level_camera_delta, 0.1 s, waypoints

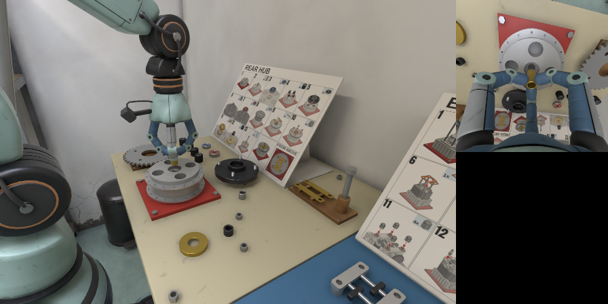R -123 248 507, -1 100 0, -18 0 98, 12, tips 0 -15 132, 12 6 132, -12 6 132. Base. Camera 345, 0 42 91, 100 -1 0

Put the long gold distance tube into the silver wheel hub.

R499505499500500499488t500504498i494497496m506497497 B500500500
